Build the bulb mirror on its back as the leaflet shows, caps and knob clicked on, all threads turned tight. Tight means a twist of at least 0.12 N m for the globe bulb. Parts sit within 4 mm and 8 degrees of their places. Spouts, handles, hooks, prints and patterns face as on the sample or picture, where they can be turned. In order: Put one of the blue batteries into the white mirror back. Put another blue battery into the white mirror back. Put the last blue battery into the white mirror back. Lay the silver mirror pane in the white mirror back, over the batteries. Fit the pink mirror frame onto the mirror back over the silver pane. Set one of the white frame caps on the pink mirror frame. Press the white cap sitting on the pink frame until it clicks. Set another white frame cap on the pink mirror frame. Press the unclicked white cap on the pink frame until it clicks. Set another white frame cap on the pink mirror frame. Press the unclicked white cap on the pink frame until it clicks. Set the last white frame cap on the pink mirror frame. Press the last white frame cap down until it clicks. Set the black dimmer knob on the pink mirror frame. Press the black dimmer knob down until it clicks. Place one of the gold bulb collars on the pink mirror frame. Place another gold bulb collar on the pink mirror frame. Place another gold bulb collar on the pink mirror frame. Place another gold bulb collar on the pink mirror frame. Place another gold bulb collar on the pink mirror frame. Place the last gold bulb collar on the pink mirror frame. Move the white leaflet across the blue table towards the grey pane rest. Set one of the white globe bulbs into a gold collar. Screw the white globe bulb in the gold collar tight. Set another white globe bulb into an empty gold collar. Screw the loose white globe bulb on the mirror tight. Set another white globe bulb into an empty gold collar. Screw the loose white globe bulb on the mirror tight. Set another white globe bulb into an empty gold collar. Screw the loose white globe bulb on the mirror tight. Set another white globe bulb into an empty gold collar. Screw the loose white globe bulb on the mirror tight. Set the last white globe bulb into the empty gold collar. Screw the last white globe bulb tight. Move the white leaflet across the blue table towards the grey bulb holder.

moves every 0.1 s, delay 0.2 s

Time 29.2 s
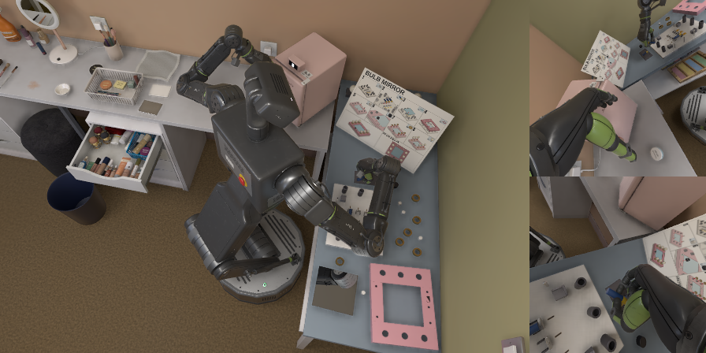C560 R605841440504599485473516595001t518535606i519558608m507545563r490543556l478542551e589802358 L498783522500600500401500510096t515512623i521394624m504394625r487393622l472396602e424788518

R496499477499531500500
R496499477500531500500
R496499477500530500500
R496500477499530500500
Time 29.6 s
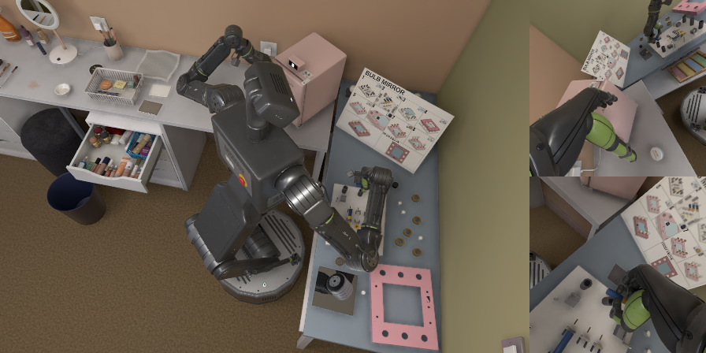C560 R603840430497599483518517597001t518535606i519558608m507545563r490543556l478542551e583802345 L498783522500600500401500510096t515512623i521394624m504394625r487393622l472396602e424788518

R496500477499530501500
R496500477499530501500
R496500477499531500500
R496501478499531500500
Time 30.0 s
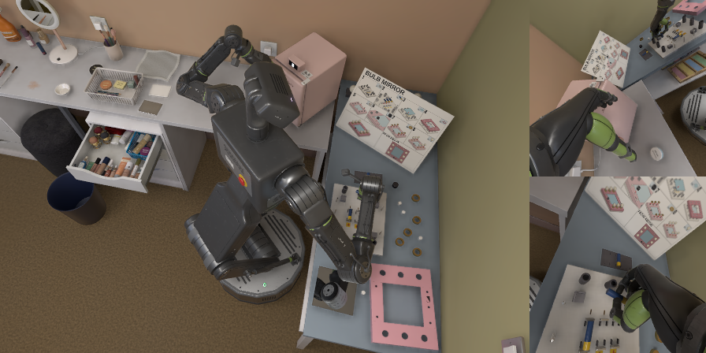C560 R601840421489598486558517579001t518535606i519558608m507545563r490543556l478542551e576803336 L498782522500600500401500510096t515512623i521394624m504394625r487393622l472396602e424788518

R496502479499530501500
R496504480499530501500
R497505481499530500500
R497508483499530500500
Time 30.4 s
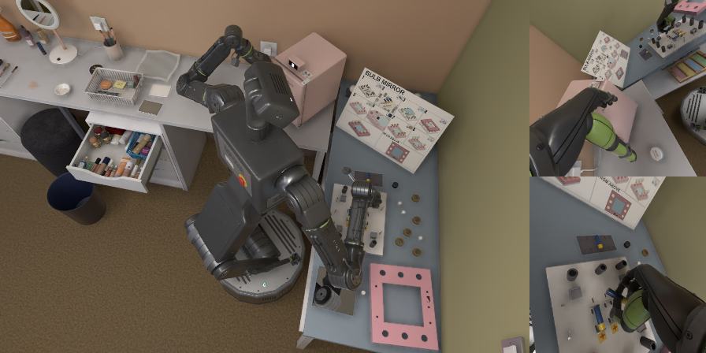C560 R600841411484598492588518545001t518535606i519558608m507545563r490543556l478542551e568805331 L498782522500600500401500510096t515512623i521394624m504394625r487393622l472396602e424788518

R498512486500530500500
R498516489500529501500
R498518492499526501500t502505498i501494496
R499517495499517500500
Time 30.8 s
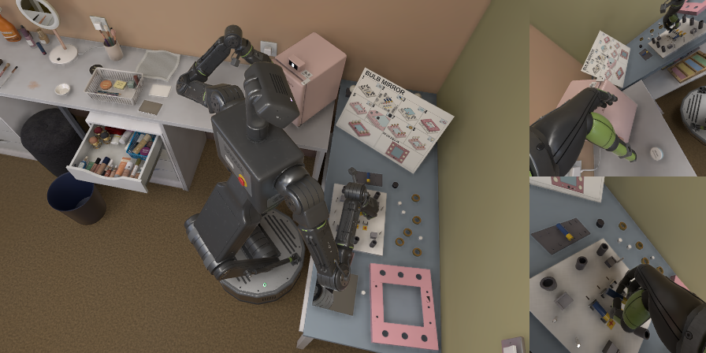C560 R598845405482598500598518502001t518535606i519558608m507545563r490543556l478542551e560810332 L498782522500600500401500510096t515512623i521394624m504394625r487393622l472396602e424788518

R500513498499508500500
R500507499500503500500
R500503500
hold
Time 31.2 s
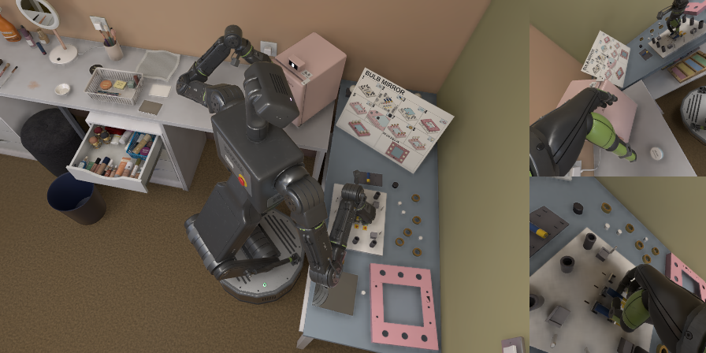C560 R598852403481598504596519480001t519535606i519557608m507545563r490543556l478542551e554815336 L498782522500600500401500510096t515512623i521394624m504394625r487393622l472396602e424788518

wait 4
R501500500
hold
hold
hold
R501500500504498499500
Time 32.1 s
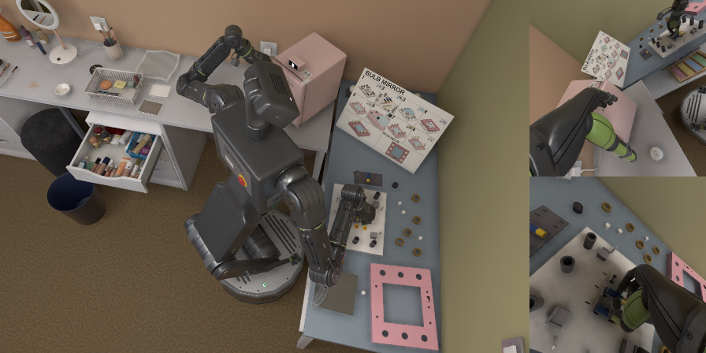C560 R598852403482598504596519480001t519535606i519557608m507545563r490543556l478542551e554815337 L498782522500600500401500510096t515512623i521394624m504394625r487393622l472396602e424788518

R501501499508496498500
R501501499510495497500
R501501499509496497500
R501502499506498498500
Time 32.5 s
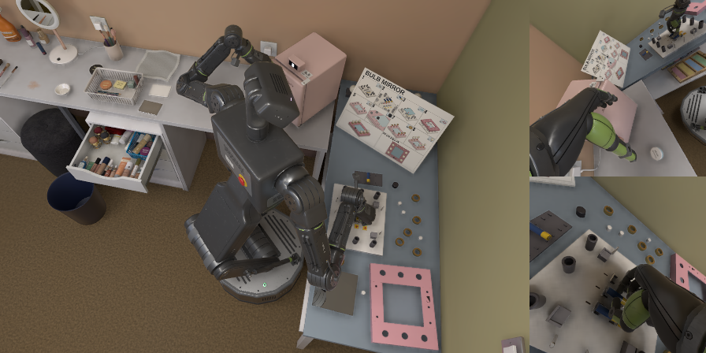C560 R598853404483598511597518485001t519535606i519557608m507545563r490543556l478542551e552814333 L498782522500600500401500510096t515512623i521394624m504394625r487393622l472396602e424788518

R501504499
R501503499
R500501498499500500500
R500501498497500501500
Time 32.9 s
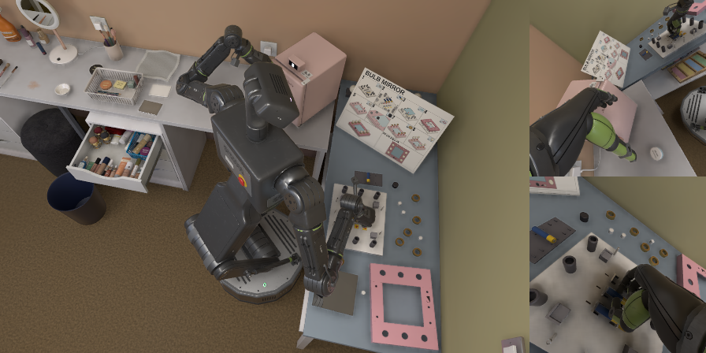C560 R599854404485597517598517489001t519535606i519557608m507545563r490543556l478542551e549812328 L498782522500600500401500510096t515512623i521394624m504394625r487393622l472396602e424788518

R500501499495500502500
R500502500493500502500
R500503500493500502500
R501503500495500501500
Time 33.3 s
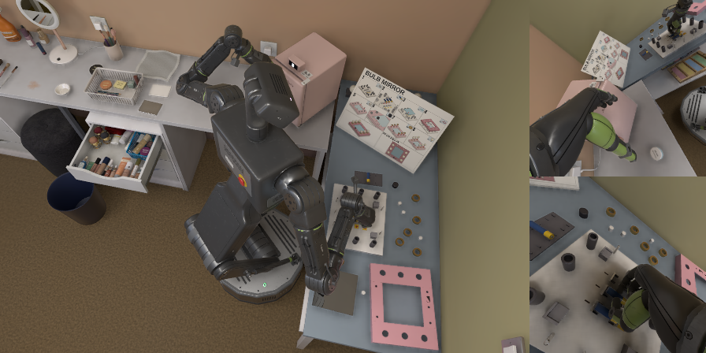C560 R599855403483598512598518488001t519535606i519557607m507545563r490543556l478542551e550812330 L498782522500600500401500510096t515512623i521394624m504394625r487393622l472396602e424788518

R501503501497500501500
hold
hold
hold
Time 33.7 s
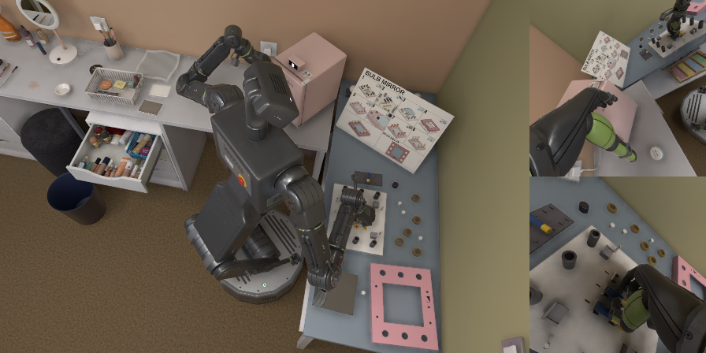C560 R599855403482598506597518487002t519535606i519557607m507545563r490543556l478542551e552814333 L498782522500600500401500510096t515512623i521394624m504394625r487393622l472396602e424788518

R500499500
R500495500t500505499
R500493500
R501492500
R501494500t500506497i501494497
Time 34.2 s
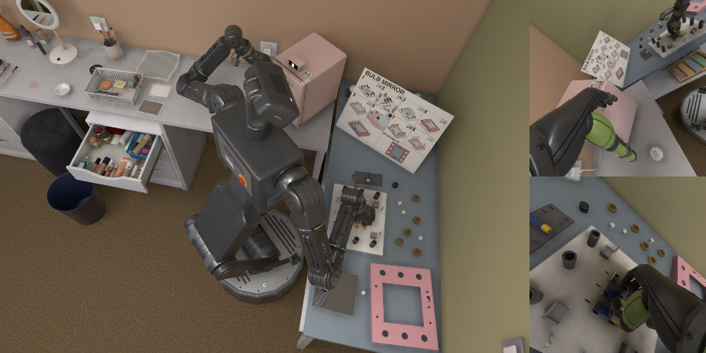C560 R598854403481598505597519487002t519535607i519558608m507545563r490543556l478542551e553814333 L498782522500600500401500510096t515512623i521394624m504394625r487393622l472396602e424788518

R500497500
hold
hold
hold
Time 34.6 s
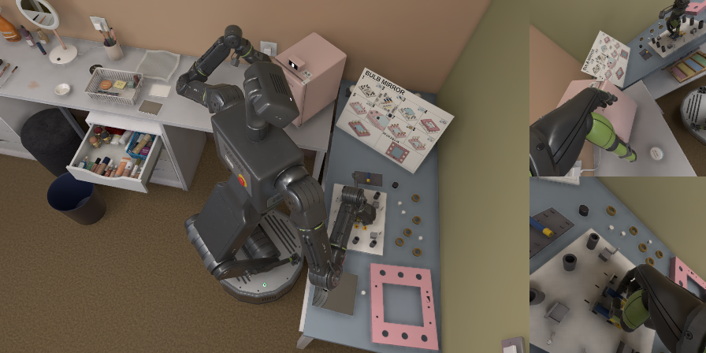C560 R598852403482598505597519487002t519535606i519558608m507545563r490543556l478542551e553814334 L498782522500600500401500510096t515512623i521394624m504394625r487393622l472396602e424788518

R500500500504499499500
R500500500508499498500
R500500499509499498500
R500500500509499498500
R500502500
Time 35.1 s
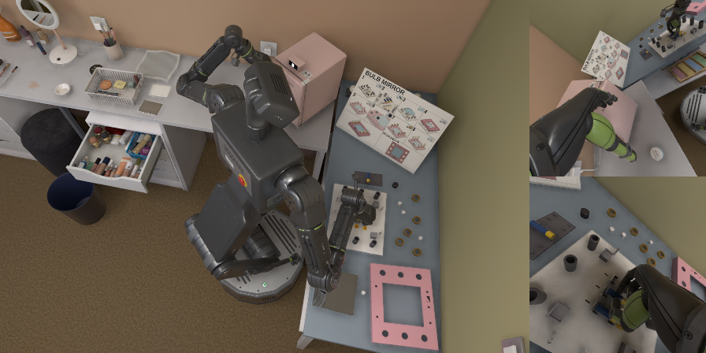C560 R598853403483598511598518489002t519535606i519558608m507545563r490543556l478542551e551813331 L498782522500600500401500510096t515512623i521394624m504394625r487393622l472396602e424788518

R500503499502500499500
R501503498
R500501498
R500500498497500501500
